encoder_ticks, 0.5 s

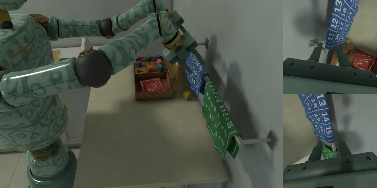R joints 110 12 -98 67 96 -82 -6, 674 -64 366, 64 0 -77, 77 -1 64, 44. L joints 82 16 -47 75 74 -113 -17, 675 144 370, 64 -2 -77, -77 1 -64, 43. Torso joints 400. Base. Camera 437 -788 805, 4 80 -60, 100 -8 -4
3299,2186,933,2809,3137,1113,1978,44,2979,2232,1515,2898,2895,767,1858,43,400,0,0,2048

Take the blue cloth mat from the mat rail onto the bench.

3293,2195,922,2836,3088,1139,2003,41,2960,2244,1510,2923,2853,808,1850,40,400,0,0,2048
